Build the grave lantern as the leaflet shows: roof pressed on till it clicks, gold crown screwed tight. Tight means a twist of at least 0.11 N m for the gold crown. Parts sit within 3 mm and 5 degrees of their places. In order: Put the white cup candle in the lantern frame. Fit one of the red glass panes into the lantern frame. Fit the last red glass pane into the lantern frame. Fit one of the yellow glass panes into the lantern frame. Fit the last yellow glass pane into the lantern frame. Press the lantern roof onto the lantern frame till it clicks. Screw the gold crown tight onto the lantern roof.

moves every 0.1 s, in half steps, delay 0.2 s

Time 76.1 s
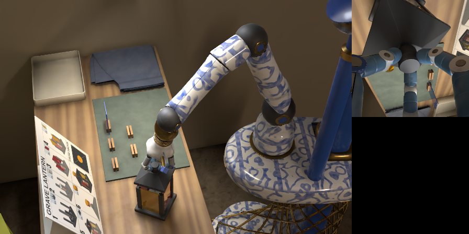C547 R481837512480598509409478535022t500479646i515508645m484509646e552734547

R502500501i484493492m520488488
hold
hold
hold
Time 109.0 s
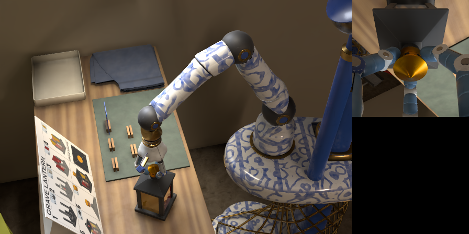C547 R480843511502600500438502578029t500478646i520510646m481511646e542739544

R501500503502598501500
R500500504502562501500
hold
hold
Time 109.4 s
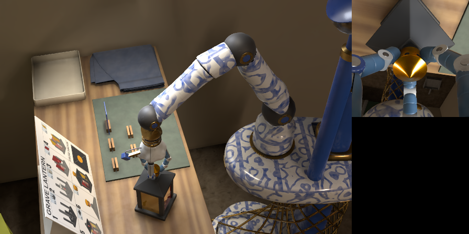C547 R480843511502600499520500598029t500477646i520511646m480510646e544738542

R501500503500500500500
hold
Rt500507497i493497497m509496497
R501500503500502500500t500502499i498499499m503499499
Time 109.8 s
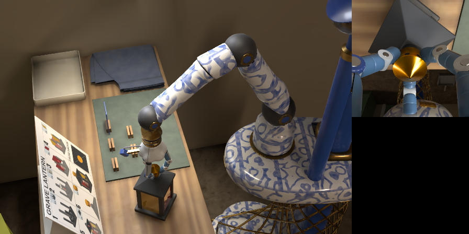C547 R480843511502600499530500595029t500477646i519511646m480510646e544738541

R501498503t500499500i501500500m499500500
R501494503500488500500t500499500i501501500m499501500
R499494502503466499500t500499500i501502500m498501500
R500496500501436498500t500499500i502502500m498502500
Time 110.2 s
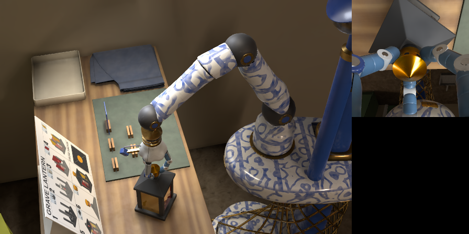C547 R480843512502600499532501595031t500476647i520511646m479511647e544738541

R500498500500412500500t500496499i504503500m496503499
R501498503500400500500t500495499
R502498501500398500500i503502501m497502500
R501500498498398499500t500499500m499502500
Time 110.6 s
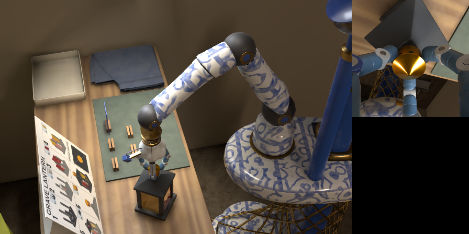C547 R480842512502600500489501599037t500473647i522513646m476512647e544738543

R498500499499398497500
R500500500501398498500i501500500
R500500500500398500500e491504523
R500500500498398499500
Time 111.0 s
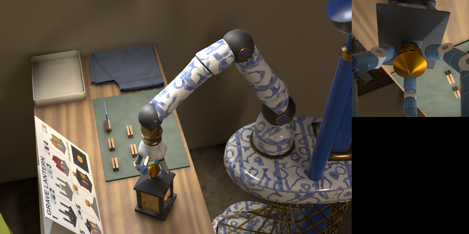C547 R480842512502600500423502564044t500470646i525515647m474515646e542739546

R499500502499398497500
R500500500501398498500
R500500500500398500500
R500498500498398499500
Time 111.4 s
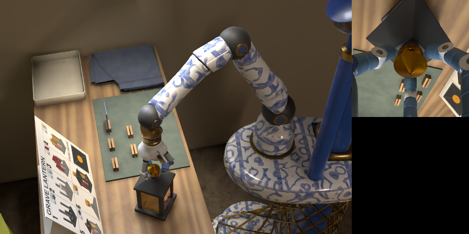C547 R480842512502600499400502493044t500470646i526515647m474515646e540739551

R500498500499398497500
R500500500501398498500
R500500500500398500500e486508527
R500500500500400500500
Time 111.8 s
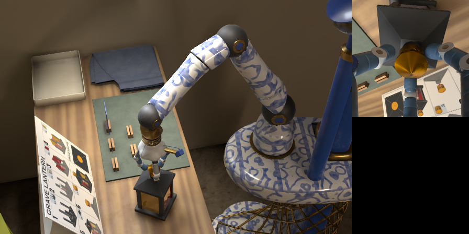C547 R480841512502600499433501426044t500470646i526515647m474515646e539740554

R500500500501400498500
R501500498501398498500
R501500498498398499500
R500500500498398499500
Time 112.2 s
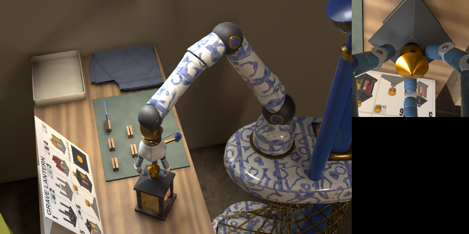C547 R480841512502600500503500400044t500470646i526515647m474515646e536742560

R500500500501406498500e482518529
R500500500500440500500
hold
hold
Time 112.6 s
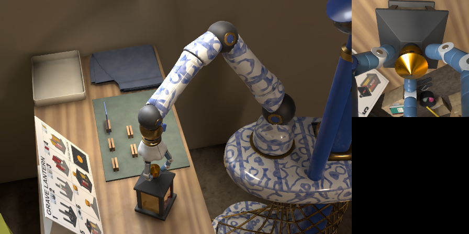C547 R480841512502600500570499429044t500470646i526515647m474515646e532745565

hold
Rt500502500i497499500m502499500
R500498500t500504500i495498500m504498500
R500498500500502500500t500504500
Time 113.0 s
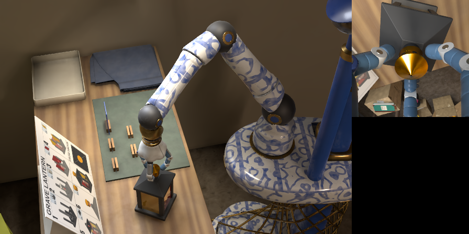C547 R480841512501600499576498435044t500470646i526515647m474515646e532746567

R500500500500504500500t500504500i496497500m504498500
R500502500500508500500t500504500i496497500m504498500
R500504500500514500500t500504500i500499500m504498500
R500506500500524500500t500504500m499500500
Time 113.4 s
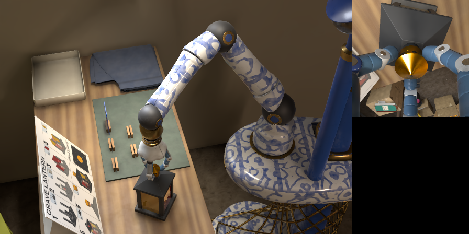C547 R480841512502600499575498434034t500475646i522512647m478513646e532746566

R500506500500536500500t500501499i496498498m502498499
R500504500500562500500t500504498i490495496m506495497
R502500501500588500500t500505498i488495496m509495497
R500500500502600501500t500506498m509495497
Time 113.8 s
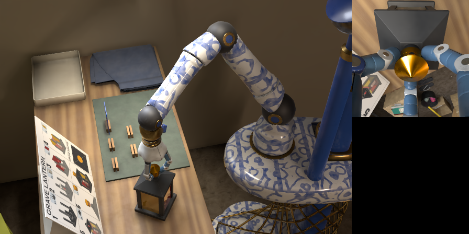C547 R480842512502600499558498418032t500477646i521511647m479512646e533745565

R500500500502600501500t500507498i489495496m510495496
R499498502499602502500t500507497i488495495
R499500502499602502500m510494496
R499500502502600501500
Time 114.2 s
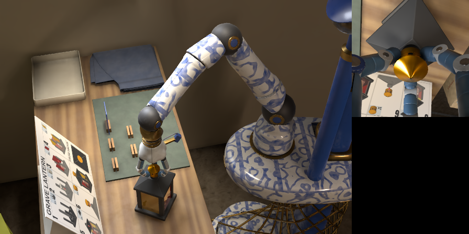C547 R480843512502600500488500401029t500478646i520510646m480512646e535742559

R500498500502600501500
R499498502500602500500
R499500502499602502500
R499500502501600503500
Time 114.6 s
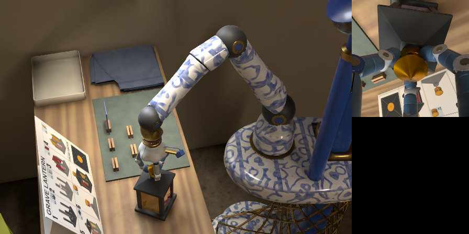C547 R480843512502600500423501436029t500478646i520510646m480512646e538741554

R499498502502600501500
R499500502500602500500
R499500502500602500500e504496489
R501498503502600501500
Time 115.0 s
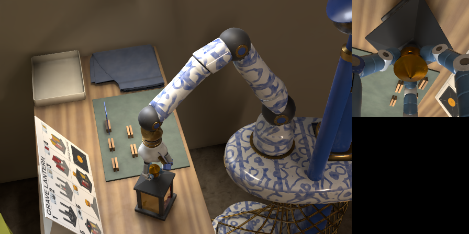C547 R480843511502600500400502506029t500478646i520510646m481511646e540739549

R501500503502600501500
R501500503502602501500
R501500503500600500500
R501500503500590500500
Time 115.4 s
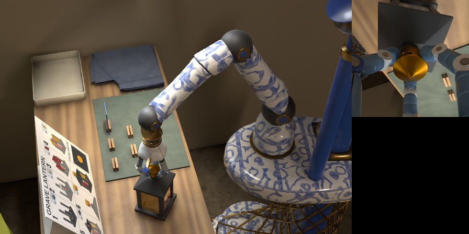C547 R480843511502600500432502573029t500477646i520510646m481511646e542739546

R501500503502578501500
R501500503502568501500i487498496m509495496
R501500503500558500500
R498502503500548500500i486500495m507493496
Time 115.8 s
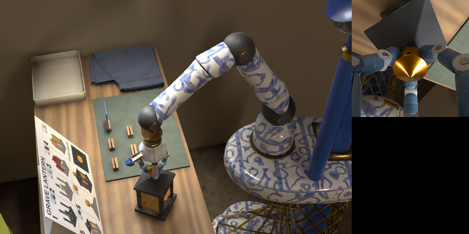C547 R480843511502600500489501599029t500477646i521508646m482512646e543738543

R498502503502540501500
R501502503502530501500
R501502503500522500500i486502496m507490496
R501502503500512500500
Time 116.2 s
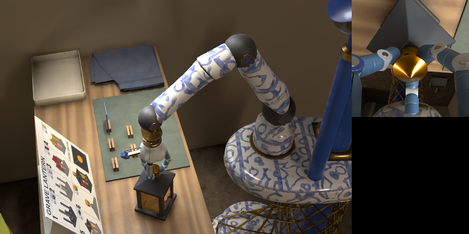C547 R480843511501600500523500597029t500477646i521508646m482514646e544738541

Ri487503497m506488496
hold
hold
R502500501500502500500t500504498i494501498m504494498
R502498501500504500500t500501500i500500499m501500500
